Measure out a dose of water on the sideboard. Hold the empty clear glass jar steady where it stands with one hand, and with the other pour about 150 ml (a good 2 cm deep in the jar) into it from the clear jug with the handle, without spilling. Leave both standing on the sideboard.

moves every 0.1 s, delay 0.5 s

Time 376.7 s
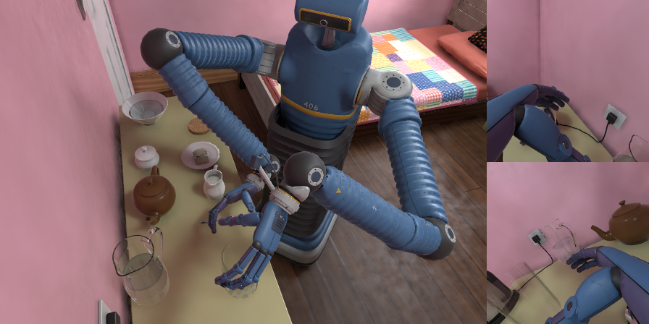C548 R494721384499525403400500501116t515473639i523611642m506611642r489612637e444623471 L485665337423563497498503600116t515527639i523389642m506389642r489388637e626706367

L462529507500511497500
L470529506500510497500
L480525504
L488518503500502500500
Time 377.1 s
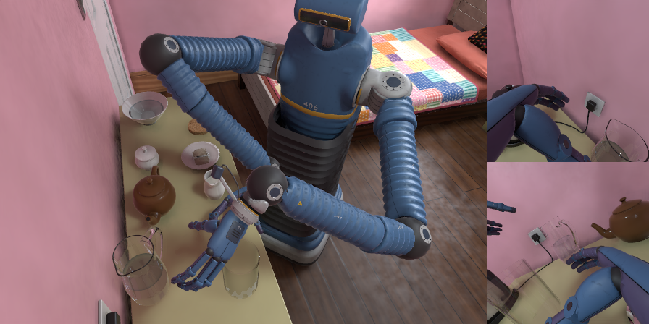C548 R495723383500525403400500500116t515473639i523611642m506611642r489612637e443626470 L464676342426567508513502599116t515527639i523389642m506389642r489388637e612708369

L496510502
hold
hold
L500498501
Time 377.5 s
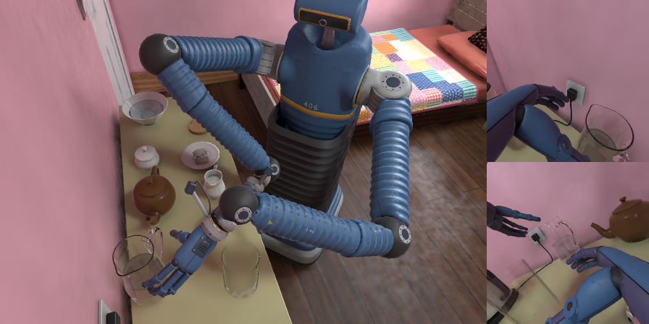C548 R494723384500525403400500500116t515473639i523611642m506611642r489612637e443626470 L449689345432571520529500596116t515527639i523389642m506389642r489388637e600711371

hold
hold
hold
R501498500 L501496502
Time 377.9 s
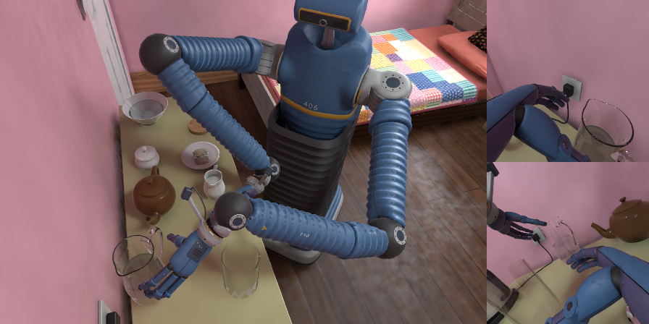C548 R494723384500525403400500500116t515473639i523611642m506611642r489612637e443626470 L447693346432570521529500596116t515527639i523389642m506389642r489388637e599714373

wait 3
Le500497499
Le506487495
Le511476492
Le513470491
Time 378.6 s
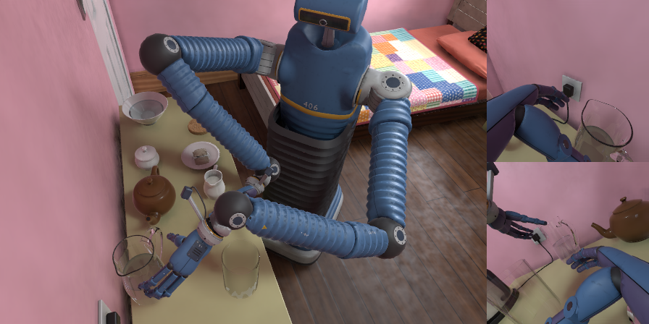C548 R495723383500525403400500500116t515473639i523611642m506611642r489612637e443626470 L447693346432570521529500596116t515527639i523389642m506389642r489388637e599714373

Le513469492
Le512468493
Le510467494
Le509467495
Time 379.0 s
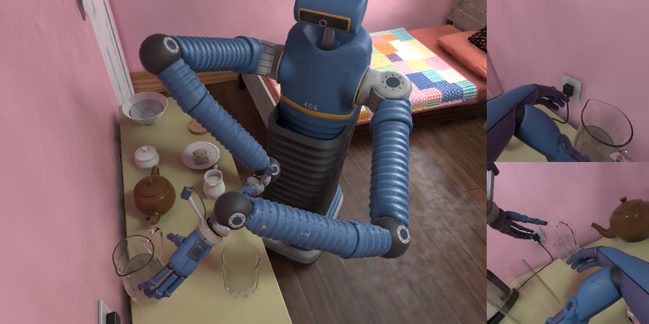C548 R495723383500525403400500500116t515473639i523611642m506611642r489612637e443626470 L447693346432570521529500596116t515527639i523389642m506389642r489388637e600711371

Le505476497
hold
hold
hold
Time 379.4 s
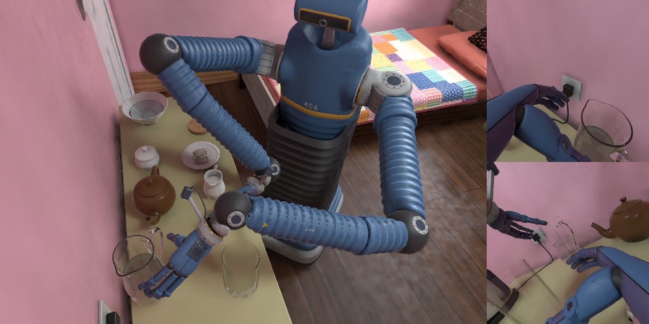C548 R495723383500525403400500500116t515473639i523611642m506611642r489612637e443626470 L447693346432570521529500596116t515527639i523389642m506389642r489388637e606698368

R502501489 L489510506
R504504477 L479522509
R505506470e498527487 L476527510
R504506469e493530489 L479522508
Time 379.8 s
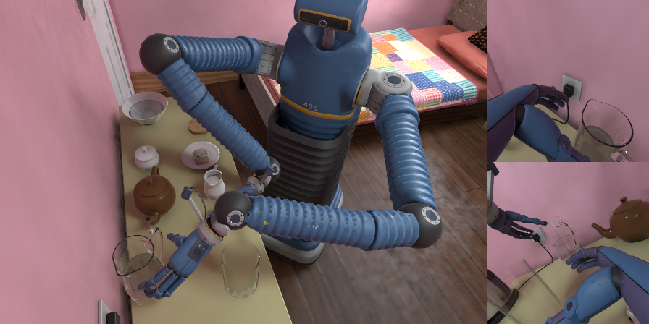C548 R495723383500525403400500500116t515473639i523611642m506611642r489612637e443626470 L447693346432570521529500596116t515527639i523389642m506389642r489388637e610687366

R503506467e496531488 L479519509
R504506464e495535488 L480518509
R504508466e499533487 L483518509
R503506471 L487514507
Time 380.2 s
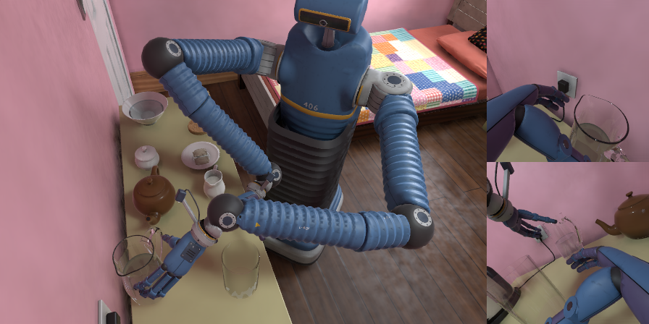C548 R496724377500525403400500500116t515473639i523611642m506611642r489612637e445628467 L442699348432570521529500596116t515527639i523389642m506389642r489388637e606690367

R505504478 L490509507
R505502484 L494504505
R503500492499500500500 L497502503
hold
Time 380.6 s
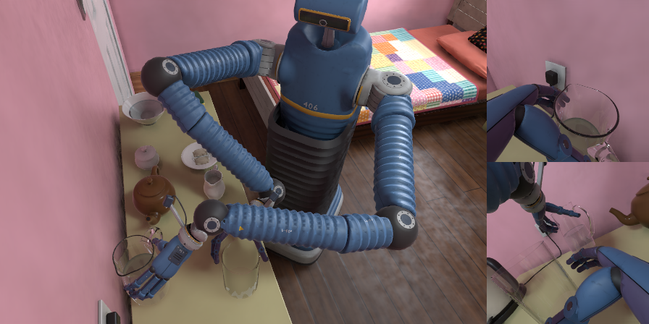C548 R497728362499525403400500501116t515473639i523611642m506611642r489612637e442640463 L433708351432571521529500596116t515527639i523389642m506389642r489388637e598694369

hold
hold
hold
hold
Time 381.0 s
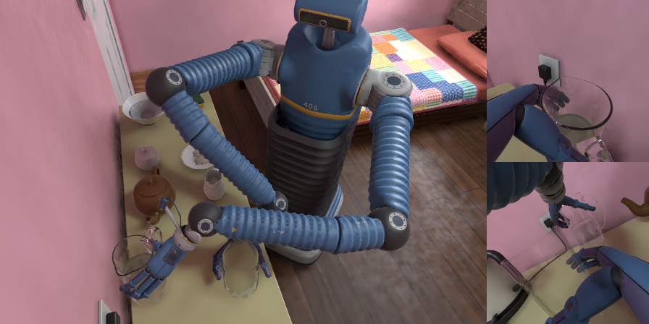C548 R499730352500525403400500500116t515473639i523611642m506611642r489612637e445645459 L430712353432570521529500596116t515527639i523389642m506389642r489388637e595697370

hold
L499499502
Rt500502501i500498500m500498500r500498500 Li500502500m500502500r500502500
Rt500505502i500495500m500495500r500495500 Li500505500m500505500r500505500
